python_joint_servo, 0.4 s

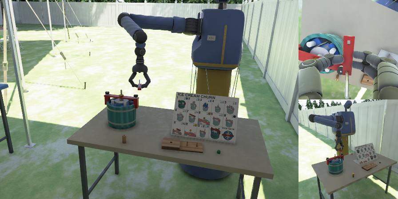R joints 108 69 -118 111 -78 1 26, 645 -520 268, -1 -1 -100, -25 97 -1, 20, tips 0 -23 158, 15 20 160, -15 20 159. Torso joints 783. Base. Camera 2317 -8 822, -91 -24 -35, -26 97 1
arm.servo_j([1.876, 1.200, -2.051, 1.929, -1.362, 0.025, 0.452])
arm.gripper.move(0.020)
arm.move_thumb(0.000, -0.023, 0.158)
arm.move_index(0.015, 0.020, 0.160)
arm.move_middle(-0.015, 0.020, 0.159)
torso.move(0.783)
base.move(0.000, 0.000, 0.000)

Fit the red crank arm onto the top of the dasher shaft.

arm.servo_j([1.909, 1.171, -2.072, 1.863, -1.363, 0.055, 0.097])
arm.gripper.move(0.005)
arm.move_thumb(0.000, -0.013, 0.153)
arm.move_index(0.015, 0.010, 0.156)
arm.move_middle(-0.015, 0.011, 0.155)
